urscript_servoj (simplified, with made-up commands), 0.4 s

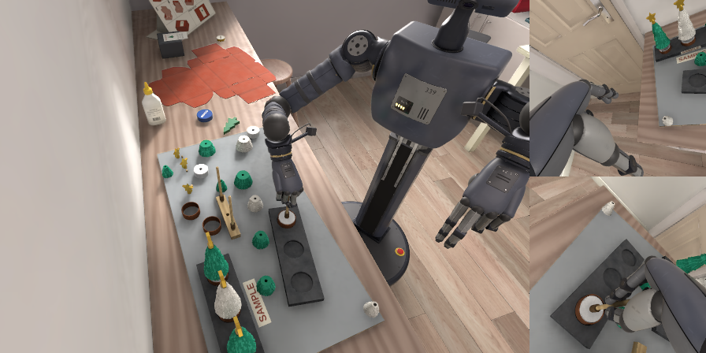R joints 41 33 -32 107 65 -87 -20, 516 -132 139, 1 -5 -100, 43 90 -4, 4, tips 15 34 125, 23 48 125, 6 57 126, -10 40 64, -22 40 57. L joints 98 59 -64 119 78 -98 56, 487 237 378, 0 0 -100, -100 0 0, 96, tips 15 12 123, 23 -106 124, 6 -106 125, -10 -40 67, -21 -39 60. Torso joints 765. Base. Camera 986 184 883, -49 -43 -75, -67 74 1
right: servoj([0.7144, 0.5734, -0.5562, 1.8591, 1.1277, -1.5217, -0.3508])
right: rq_move(245)
right: set_thumb([0.015, 0.034, 0.125])
right: set_index([0.023, 0.048, 0.125])
right: set_middle([0.006, 0.057, 0.126])
right: set_ring([-0.010, 0.040, 0.064])
right: set_little([-0.022, 0.040, 0.057])
left: servoj([1.7191, 1.0213, -1.1222, 2.0723, 1.3563, -1.7039, 0.9798])
left: rq_move(0)
left: set_thumb([0.015, 0.012, 0.123])
left: set_index([0.023, -0.106, 0.124])
left: set_middle([0.006, -0.106, 0.125])
left: set_ring([-0.010, -0.040, 0.067])
left: set_little([-0.021, -0.039, 0.060])
set_torso([0.765])
set_base([0.000, 0.000, 0.0000])

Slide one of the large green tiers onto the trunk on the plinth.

right: servoj([0.7358, 0.5724, -0.5508, 1.8649, 1.1412, -1.5431, -0.3367])
right: rq_move(174)
right: set_thumb([0.015, 0.024, 0.125])
right: set_index([0.024, 0.069, 0.126])
right: set_middle([0.006, 0.070, 0.125])
right: set_ring([-0.010, 0.040, 0.065])
right: set_little([-0.021, 0.040, 0.058])
left: set_middle([0.005, -0.106, 0.125])
left: set_ring([-0.010, -0.041, 0.067])
left: set_little([-0.021, -0.038, 0.060])
set_base([0.000, 0.000, -0.0001])
